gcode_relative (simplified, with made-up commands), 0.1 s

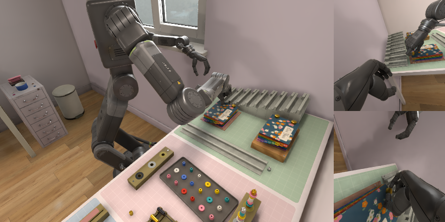R 455 -175 44, 27 -9 -96, 47 88 5, 7, tips 18 32 106, 18 63 107, 6 45 65, -11 42 58, -22 41 52. L 432 55 112, -6 -37 -93, -80 58 -18, 31, tips 15 -24 124, 21 -70 125, 4 -69 125, -12 -70 122, -28 -72 109. Base. Camera -50 -902 644, 20 77 -60, 95 -30 -7

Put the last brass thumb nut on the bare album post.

T1 G91 G1 X0.0 Y0.0 Z0.0 A0.0 B0.0 C0.0 S0.0
